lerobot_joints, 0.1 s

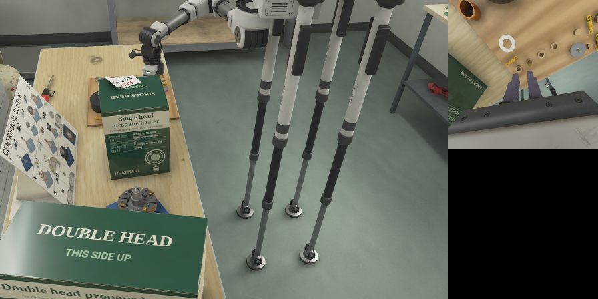R joints 79 89 -100 128 -97 83 64, 600 -101 122, 0 0 -100, -26 -97 0, 18. Torso joints 677. Base. Camera 556 1378 1035, -14 -76 -64, -99 13 6
{"j1.pos": 79.5, "j2.pos": 88.9, "j3.pos": -100.0, "j4.pos": 127.9, "j5.pos": -96.9, "j6.pos": 82.9, "j7.pos": 63.9, "grip.pos": 16, "t1.pos": 677.2, "forward.pos": 0.0, "left.pos": 0.0, "turn_left.pos": 0.0}

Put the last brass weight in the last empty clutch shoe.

{"j1.pos": 80.7, "j2.pos": 86.3, "j3.pos": -104.8, "j4.pos": 126.9, "j5.pos": -102.1, "j6.pos": 80.9, "j7.pos": 60.7, "grip.pos": 16, "t1.pos": 677.7, "forward.pos": 0.1, "left.pos": -0.1, "turn_left.pos": 0.0}
